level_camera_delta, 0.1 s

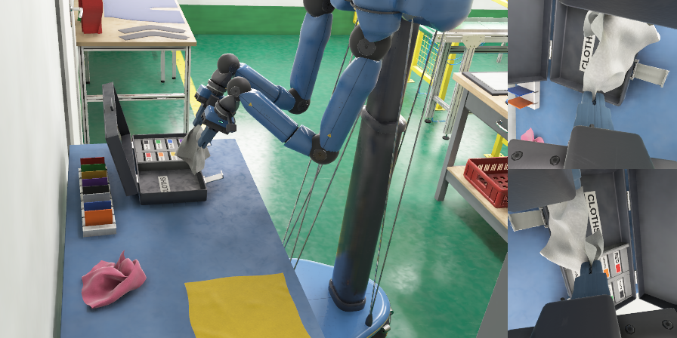R -120 894 1838, -41 88 -22, -87 -45 -20, 2. L -94 909 1728, -47 88 1, 87 46 20, 3. Base. Camera 1102, 4 50 87, 100 -8 0

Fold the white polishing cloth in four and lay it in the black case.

R501500497500500500502 L501500497500500500501 B500497500
